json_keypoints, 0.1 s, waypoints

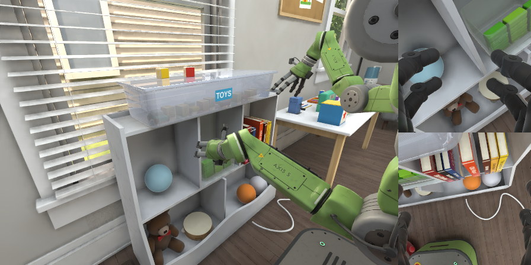R 497 -363 792, 49 10 -87, -15 -97 -19, 126, tips 18 -74 147, 18 74 147, -18 74 147, -18 -74 147. L 520 147 616, 82 -25 -51, -48 -80 -37, 54, tips 18 35 147, 18 -35 146, -18 -35 146, -18 34 146. Camera 37 581 970, 72 -58 -38, -64 -77 -3
{"right": {"points": [438.7, -374.7, 896.0, 508.0, -291.8, 806.2, 486.3, -433.5, 777.7], "thumb": [18.4, -73.8, 146.7], "index": [18.4, 73.7, 146.7], "middle": [-18.4, 73.7, 146.7], "ring": [-18.4, -73.7, 146.7]}, "left": {"points": [421.5, 177.3, 677.8, 502.3, 117.7, 602.5, 537.5, 176.3, 629.8], "thumb": [18.5, 35.0, 146.7], "index": [18.4, -34.6, 146.4], "middle": [-18.4, -34.5, 146.4], "ring": [-18.4, 34.5, 146.3]}}

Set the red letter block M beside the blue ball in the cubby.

{"right": {"points": [438.5, -373.9, 895.5, 508.1, -291.8, 805.2, 485.8, -433.5, 777.4], "index": [18.4, 73.6, 146.7], "middle": [-18.4, 73.6, 146.7]}, "left": {"points": [408.0, 157.2, 795.1, 479.0, 98.8, 709.6, 510.8, 163.9, 723.3], "index": [18.4, -34.5, 146.3], "ring": [-18.4, 34.7, 146.4]}}
